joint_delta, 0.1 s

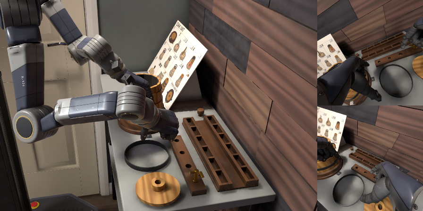R joints 77 26 -41 91 59 -92 -25, 429 -351 142, -7 42 -90, 98 18 1, 50, tips 15 3 125, 15 91 126, 6 43 74, -10 40 66, -21 39 60. L joints -36 39 -42 78 -10 -95 86, 399 -197 143, 3 -19 -98, -98 -18 0, 65, tips 15 8 124, 15 -100 125, 6 -43 74, -10 -40 66, -22 -39 59. Torso joints 709. Base. Camera 236 -1140 703, 21 84 -50, 97 -22 3

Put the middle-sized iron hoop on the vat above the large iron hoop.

R522470470454485549441501t500499500i500500500m500500500r500500500l500500499 L501467490457480568527499t500500500i500499500m500500500r500500500l501500499 B500500500
